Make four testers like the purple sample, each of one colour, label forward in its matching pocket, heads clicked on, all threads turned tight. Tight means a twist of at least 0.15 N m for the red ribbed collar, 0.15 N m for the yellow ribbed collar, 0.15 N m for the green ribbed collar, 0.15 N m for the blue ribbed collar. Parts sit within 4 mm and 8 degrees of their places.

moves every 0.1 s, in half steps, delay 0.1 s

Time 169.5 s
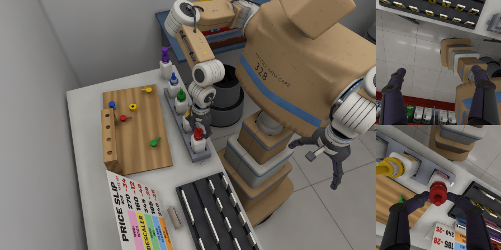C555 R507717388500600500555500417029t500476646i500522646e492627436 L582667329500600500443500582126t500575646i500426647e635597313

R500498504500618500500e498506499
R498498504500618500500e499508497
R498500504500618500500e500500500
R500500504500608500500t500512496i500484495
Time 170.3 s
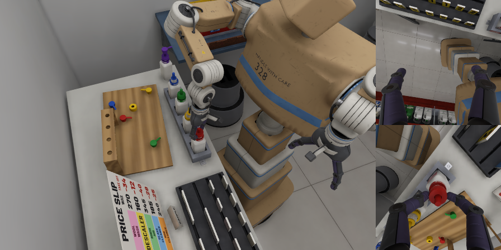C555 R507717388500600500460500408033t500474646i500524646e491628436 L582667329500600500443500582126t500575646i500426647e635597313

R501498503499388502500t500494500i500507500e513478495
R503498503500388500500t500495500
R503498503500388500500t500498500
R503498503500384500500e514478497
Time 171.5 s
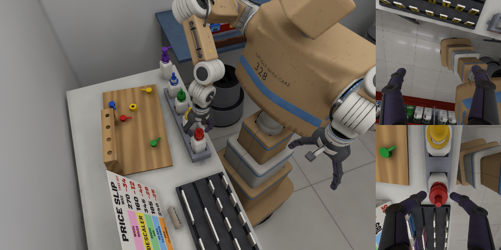C555 R507718389499600500587500550045t500469646i500531646e500614434 L582667329500600500443500582126t500575646i500426647e635597313

R501498503500386500500e505494498
R501498503500388500500e496504500
R500498504500386500500
R498498504500384500500e497502501
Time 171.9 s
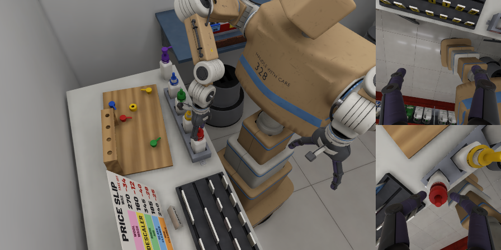C555 R507718389500600500520500598045t500469646i500531646e501613434 L582667329500600500443500582126t500575646i500426647e635597313

R501496503500388500500
R501498503500388500500e498502499
R499498502500388500500e496506500
R499498502501386498500
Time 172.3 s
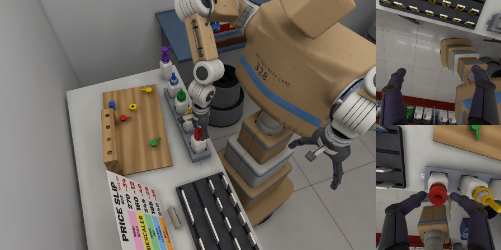C555 R507718389500600500440500580045t500469646i500531646e501614434 L582667329500600500443500582126t500575646i500426647e635597313

R501498503500386500500e498504499
R501496503498388499500
R498498504500388500500e498502499
R499498502500388500500t500504500i500495500
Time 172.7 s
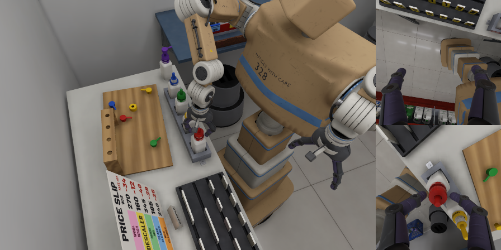C555 R507718389500600501400500510045t500469646i500531646e501613434 L582667329500600500443500582126t500575646i500426647e635597313

R502498501500386500500
R502496501500392500500t500504500
R501498503500432500500t500504500i500495500
R500498504498476499500t500504500i500495500
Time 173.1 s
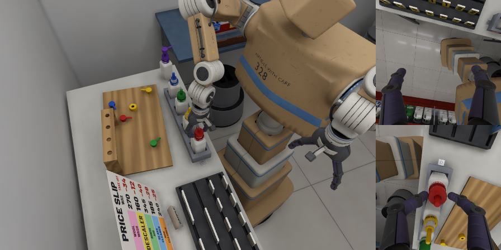C555 R507718388500600501418500443036t500473646i500526646e504611433 L582667329500600500443500582126t500575646i500426647e635597313

Rt500504500
R500498504500500500500t500499500i500499500
R501498503t500505499i500492498
Rt500511496i500483494
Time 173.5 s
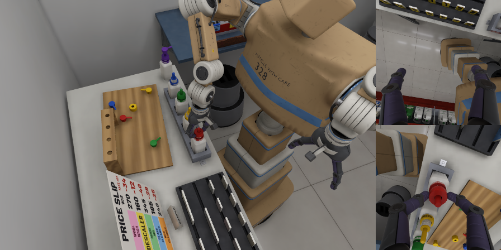C555 R507718388500600501419500441031t500475646i500523646e504611433 L582667329500600500443500582126t500575646i500426647e635597313

R501498503500508500500t500516495i500478492
R500498504500546500500
R500498504500588500500t500515495i500478492
R500498504500610500500t500515495
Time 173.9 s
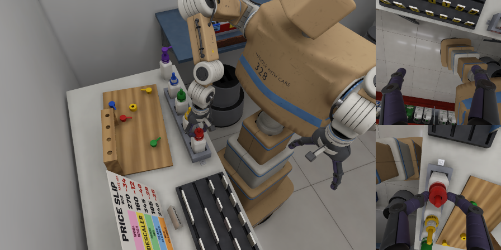C555 R507718388500600501404500471029t500476645i500522646e502612433 L582667329500600500443500582126t500575646i500426647e635597313

R500498504500614500500
R500498504499612502500
R501498503499612502500
R501498503500614500500
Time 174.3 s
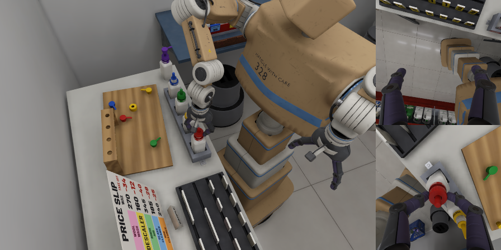C555 R507718389500600500420500560029t500476645i500522646e498617435 L582667329500600500443500582126t500575646i500426647e635597313

R500498504500612500500e488518503
R502498505500614500500
R503498503500612500500
R503498503500616500500
